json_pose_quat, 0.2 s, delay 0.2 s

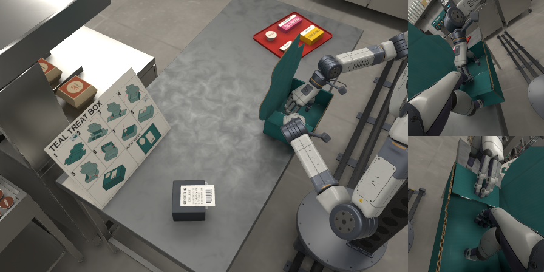R 391 -46 857, 1 0 -100, 46 89 1, 68, tips 15 5 125, 21 88 125, 4 88 125, -12 88 122, -27 91 109. L 356 112 907, 1 -10 -99, -25 96 -10, 66, tips 19 -36 124, 18 -113 121, 3 -120 123, -14 -117 118, -28 -103 103. Base. Camera 229 964 2010, 31 -50 -81, -85 -53 0
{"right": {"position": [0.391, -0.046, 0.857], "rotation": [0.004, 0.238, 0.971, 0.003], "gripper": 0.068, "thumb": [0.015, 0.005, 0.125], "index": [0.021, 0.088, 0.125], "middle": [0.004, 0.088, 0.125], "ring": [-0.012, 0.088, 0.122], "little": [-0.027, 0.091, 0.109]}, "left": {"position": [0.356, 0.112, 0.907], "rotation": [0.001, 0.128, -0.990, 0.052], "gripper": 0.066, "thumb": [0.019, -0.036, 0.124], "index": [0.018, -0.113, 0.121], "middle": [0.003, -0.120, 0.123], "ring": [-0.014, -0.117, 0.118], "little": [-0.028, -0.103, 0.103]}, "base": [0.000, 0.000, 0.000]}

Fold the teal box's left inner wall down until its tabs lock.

{"right": {"position": [0.389, -0.048, 0.848], "rotation": [0.000, 0.236, 0.972, 0.001], "gripper": 0.067, "thumb": [0.014, 0.005, 0.124], "middle": [0.005, 0.087, 0.126], "little": [-0.028, 0.091, 0.109]}, "left": {"position": [0.357, 0.108, 0.904], "rotation": [0.004, 0.041, -0.999, 0.013], "gripper": 0.063, "thumb": [0.019, -0.036, 0.125], "index": [0.018, -0.114, 0.120], "middle": [0.004, -0.118, 0.123], "ring": [-0.014, -0.117, 0.117], "little": [-0.028, -0.105, 0.103]}}
